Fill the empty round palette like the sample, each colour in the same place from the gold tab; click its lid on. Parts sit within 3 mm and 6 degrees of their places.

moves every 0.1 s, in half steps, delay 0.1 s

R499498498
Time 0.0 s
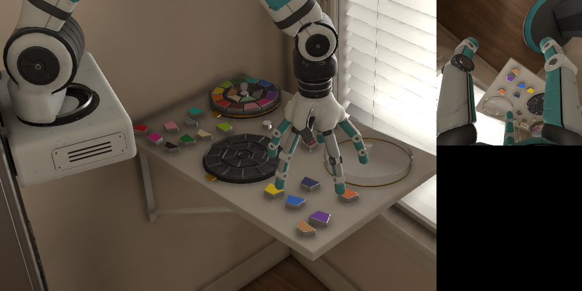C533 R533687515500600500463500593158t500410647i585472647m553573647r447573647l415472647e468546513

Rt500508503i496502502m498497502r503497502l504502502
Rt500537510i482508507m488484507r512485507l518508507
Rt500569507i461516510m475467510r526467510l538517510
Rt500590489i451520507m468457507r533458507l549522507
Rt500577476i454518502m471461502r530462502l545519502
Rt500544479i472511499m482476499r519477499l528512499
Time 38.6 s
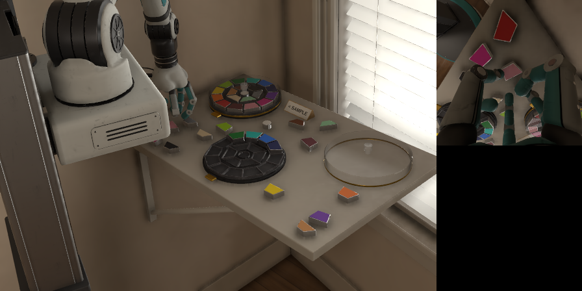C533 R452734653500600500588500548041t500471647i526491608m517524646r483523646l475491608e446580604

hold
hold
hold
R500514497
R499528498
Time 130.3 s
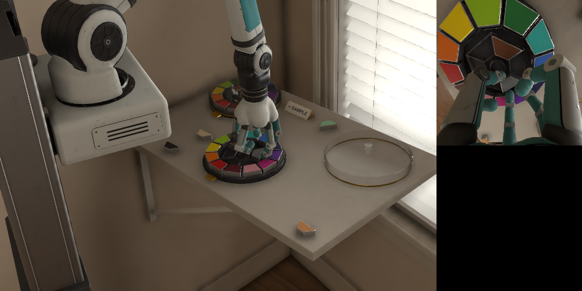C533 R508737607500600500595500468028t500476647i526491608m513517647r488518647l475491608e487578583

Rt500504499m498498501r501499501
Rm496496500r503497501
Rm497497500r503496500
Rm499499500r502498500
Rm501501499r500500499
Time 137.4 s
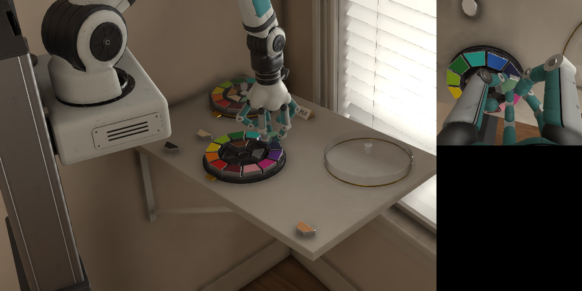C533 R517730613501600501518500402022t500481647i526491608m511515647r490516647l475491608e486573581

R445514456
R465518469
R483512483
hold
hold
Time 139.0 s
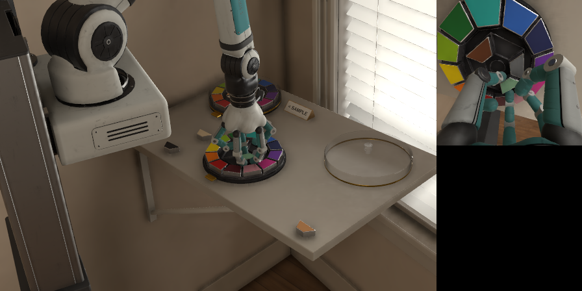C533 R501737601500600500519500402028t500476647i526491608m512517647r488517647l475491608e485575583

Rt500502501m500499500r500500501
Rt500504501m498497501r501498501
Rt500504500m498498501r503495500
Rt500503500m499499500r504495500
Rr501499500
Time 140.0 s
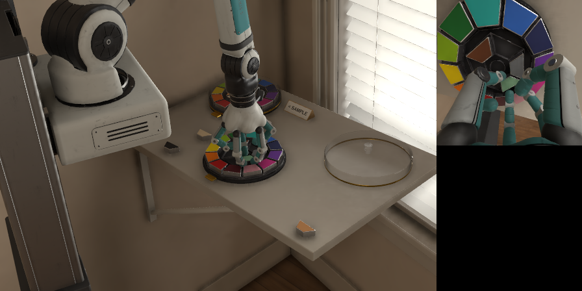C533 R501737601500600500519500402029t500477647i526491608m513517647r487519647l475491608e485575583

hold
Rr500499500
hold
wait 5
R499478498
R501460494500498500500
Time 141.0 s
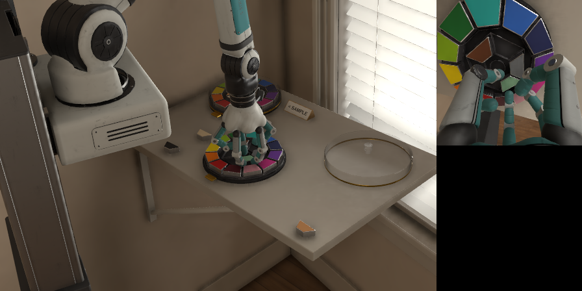C533 R501737601500600500519500402033t500472647i526491608m513518647r487518646l475491608e485575583

R507466482502486499500
R514486465500470500500
R526498444500450500500
R533498426500434500500
R536498417500428500500
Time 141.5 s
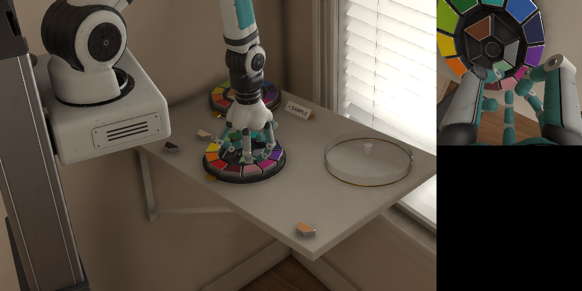C533 R504732594500600500540500409033t500472647i526491608m513518647r487518646l475491608e487570577

R537498416500426500500
R537498416500424500500
R537498416500424500500
R537500416500424500500
R539500414500424500500
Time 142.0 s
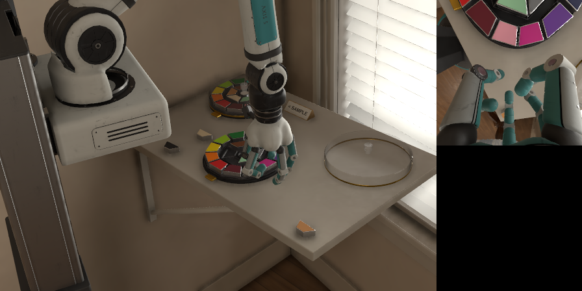C533 R515731570500600501592500461033t500472647i526491608m513518647r487518646l475491608e497569561

R538498413500424500500
R536498414499424498500
R537502416499422498500
R539506414500422500500
R533510426500434500500
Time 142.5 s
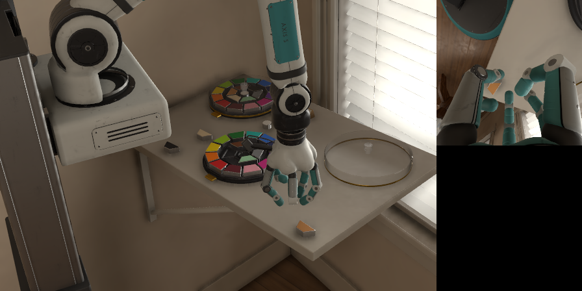C533 R526732547500600501595500531033t500472647i526491608m513518647r487518646l475491608e505569543

R522516446499452498500
R510516470497472500500
hold
R499500498500498500500
hold
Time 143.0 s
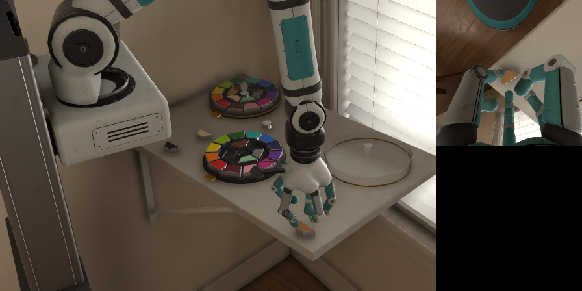C533 R530735537499600500581501559033t500472647i526491608m513518647r487518646l475491608e509573534

hold
hold
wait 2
R498498501
hold
hold
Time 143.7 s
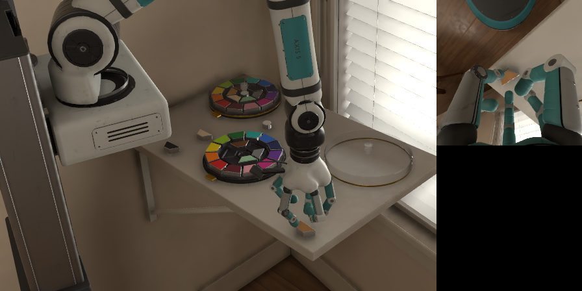C533 R530735537499600500581500559033t500472647i526491608m513518647r487518646l475491608e509573534

R499502498
R499514498
R498526497499498498500
R498528497
R499522498
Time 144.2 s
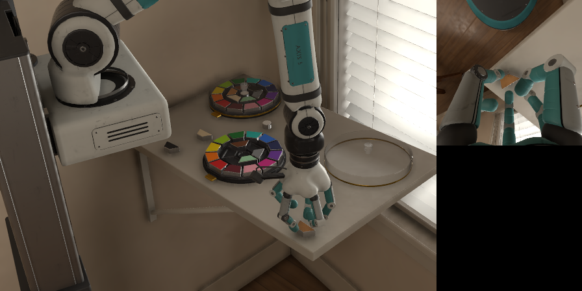C533 R530739537500600500581500559033t500472647i526491608m513518647r487518646l475491608e511576535

R499512498
hold
hold
hold
Rt500510500m497497499r503497501
hold
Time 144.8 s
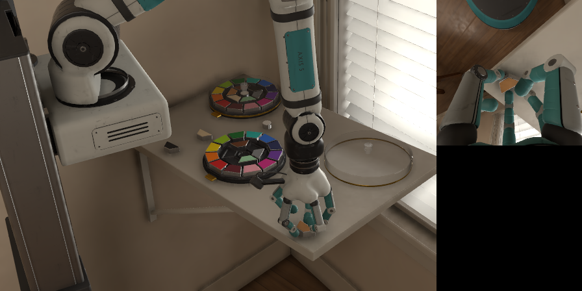C533 R530742537500600500581500559032t500472647i526491608m513518647r487518646l475491608e512579535

hold
Rt500505499m499498500r501498499
Rt500506498m498496500r502496498
Rt500508497m498494499r503494497
Rt500509496m497493498r503493497
Rt500511495m497492497r504492496
Rt500512494m497491495r504491495
Rt500513493m498492496r504490495
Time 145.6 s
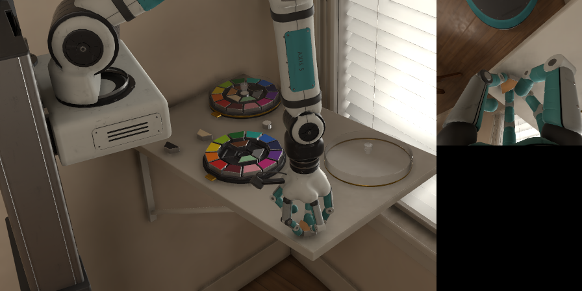C533 R530741537500600500581500559023t500480647i526491608m511516648r489516647l475491608e512578535

hold
hold
R499478498
R498458501500498500500t500501499m500498498r500498500
R491450512500490500500t500502499r500497499
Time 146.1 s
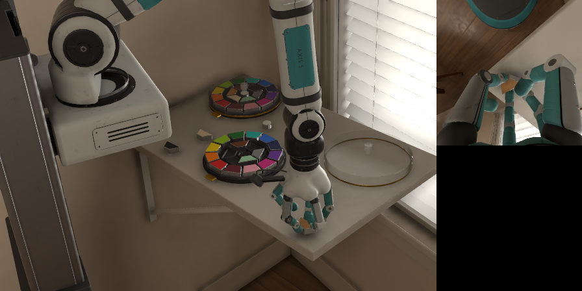C533 R530739537500600500580500559022t500481647i526491608m511516647r489516647l475491608e511577535

R483454527500478500500t500504498m500497497r500496499
R472466550500460500500t500506497m499495497r501495498
R461480568501444502500t500508496m499494498r501494497
R453492584501430502500t500510495m498493499r502493497
R449498592500420500500
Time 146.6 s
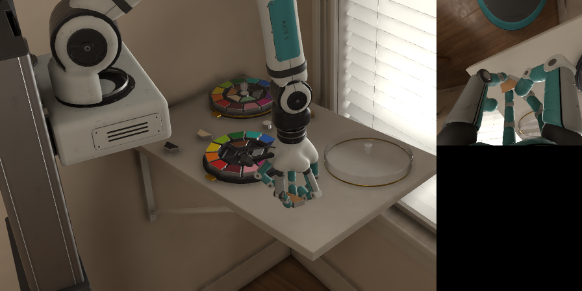C533 R523730549500600500555500584023t500480647i526491608m511516646r489516647l475491608e504568542

R447498596500418500500
R447498596501418502500t500502500m500499499r501499499
R447498596503418500500t500504499m500498498r501498499
R446500595503418500500t500506498r501497499
R447498594500418500500t500508497m499496497r501496498
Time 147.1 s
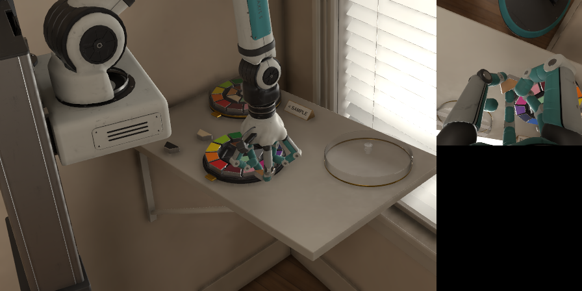C533 R511730574500600500488500599024t500479648i526491608m511516647r489516647l475491608e495567563

R448498595500418500500t500510496m498495497r501494498
R448498595501420502500t500510495m498493497r501493497
R447500594501424502500
R453502584503430500500
R459506572501440502500
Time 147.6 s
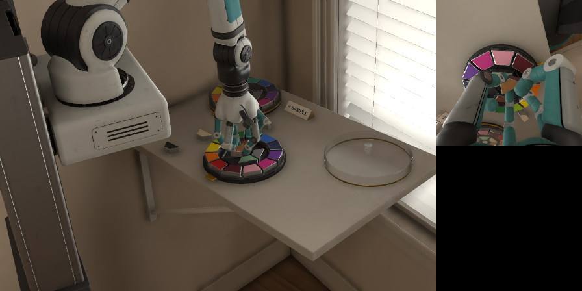C533 R496730603500600499419501558023t500481647i526491608m511516646r489516647l475491608e481569581

R471512551501458502500
R482516533503474500500
R491512514503486500500
hold
hold
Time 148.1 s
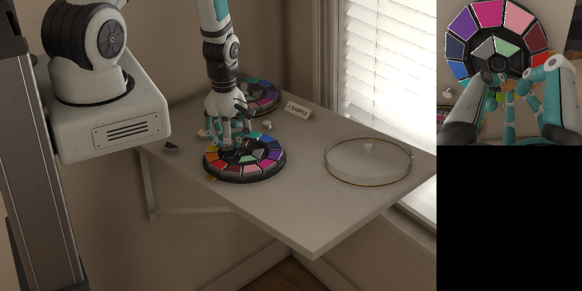C533 R490733614500600500405500532023t500481647i526491608m511516646r489516647l475491608e475573589

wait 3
R499498496
hold
R500498497
hold
hold
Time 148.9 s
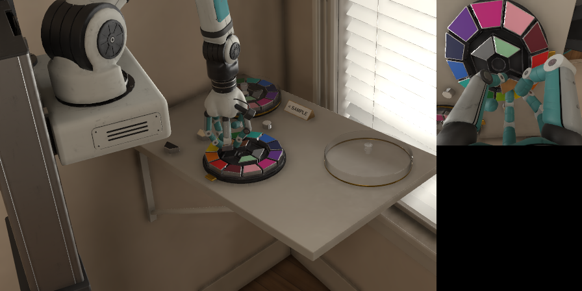C533 R490733613500600500405500532023t500481647i526491608m511516646r489516647l475491608e475573589

R498506497
R498514497
R500518497
R502514499
R499508498
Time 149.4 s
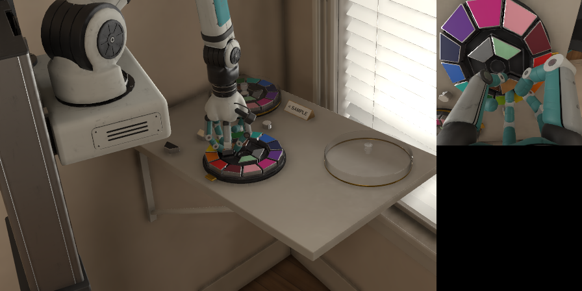C533 R490737613500600500405500532023t500481647i526491608m511516646r489516647l475491608e476575590

R498502497
hold
hold
Rt500493500m502503500r495504500
Rt500490499m503505500
Rt500491498m504505500r495504499
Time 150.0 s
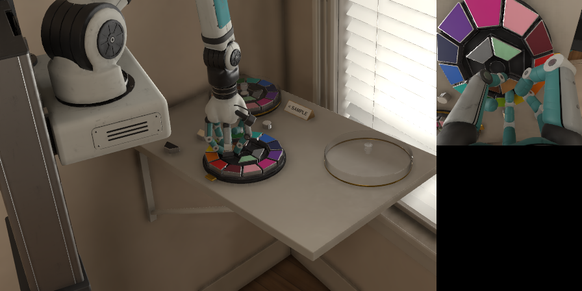C533 R490737613500600500405500532024t500480647i526491608m511517646r488517647l475491608e476576591

Rt500496500m502502500r498502500
Rt500503501m500499501r499501500
Rt500505501m498498501r501500501
Rm496495500r504498501
Rm498497500r506497500
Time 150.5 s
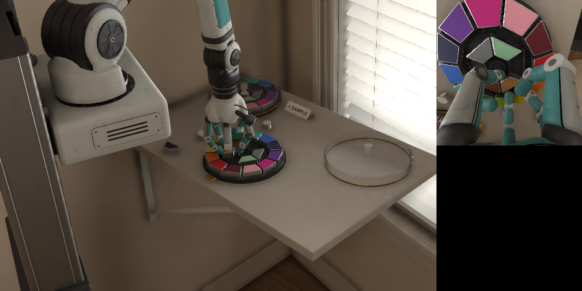C533 R490737613500600500405500532032t500475647i526491608m513519647r485519646l475491608e476576591

Rt500501500m500499500r505497500
Rm501501499r500499500
Rm502503499r497501500
Rr495502500
Rm501501500r495502500
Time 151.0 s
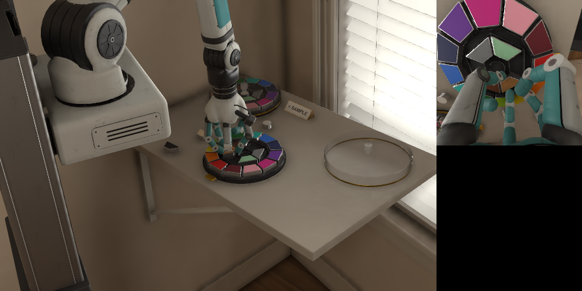C533 R490737613500600500405500532027t500477647i526491608m512518646r489517647l475491608e476576591

Rt500495500r498501500
Rm500499501r501500500
Rr502500500
hold
hold
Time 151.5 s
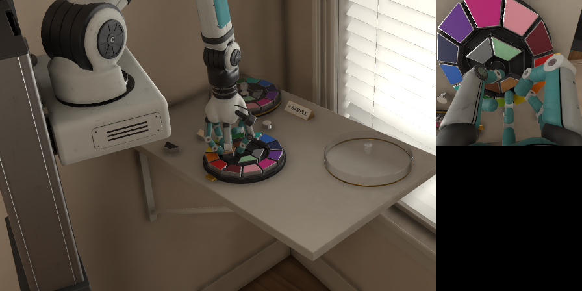C533 R490737613500600500405500532032t500472647i526491608m513518647r487518646l475491608e476576591

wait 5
R499476498
R498458497500504500500
R490466500500514500500
R479486505500530500500
R464498512499552498500
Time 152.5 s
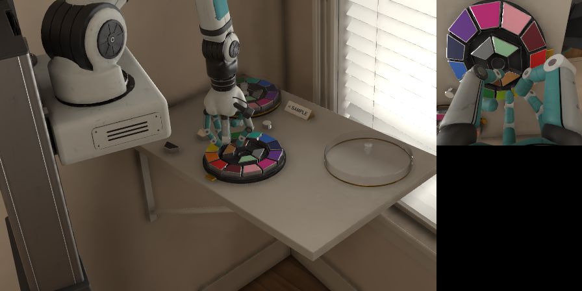C533 R490732613500600500407500537032t500472647i526491608m513518647r487518646l475491608e474571588

R452500516500572500500
R446498518500582500500
R444496519500586500500
R441498518500586500500
R443500517500588500500
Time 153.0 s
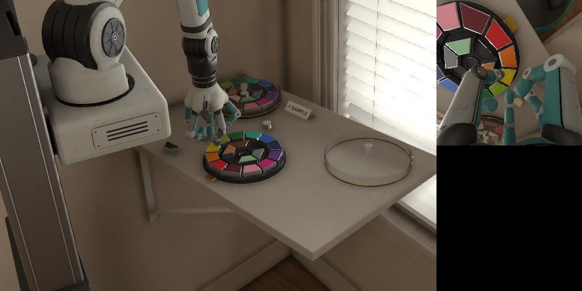C533 R477731618500600500448501585032t500472647i526491608m513518647r487518646l475491608e465571593

R444498519501588502500
R444498519501588502500
R444498519500586500500
R444502519500584500500
R447504516500580500500
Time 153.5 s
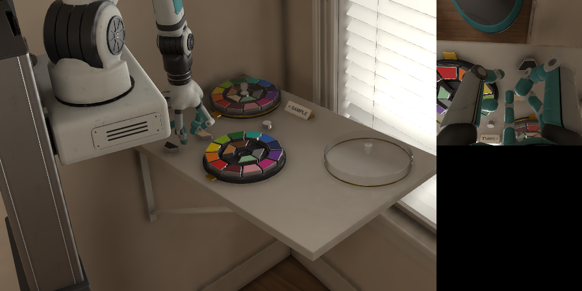C533 R462732624500600499526501596032t500472647i526491608m513518647r487518646l475491608e455571597

R459510512501564502500
R472516509503544500500
R485514503500524500500
hold
hold
